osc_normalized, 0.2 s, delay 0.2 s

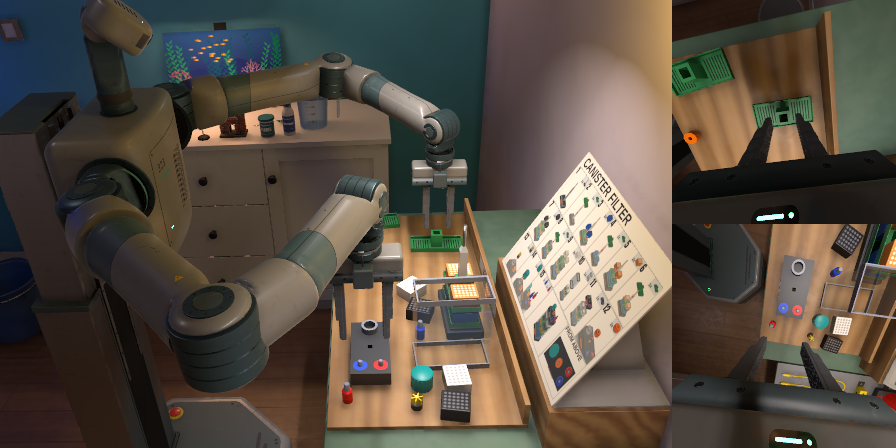R 505 -279 990, 0 0 -100, 100 1 0, 63. L 694 244 882, 0 0 -100, 100 -5 0, 43. Base. Camera 513 -1119 1720, -5 85 -52, 100 2 -5

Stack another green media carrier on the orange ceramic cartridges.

[0.000, 0.000, 0.000, 0.000, 0.000, 0.000, 0.01, -0.006, -0.007, -0.103, 0.000, 0.000, 0.000, 0.33, 0.000, 0.000, 0.000]
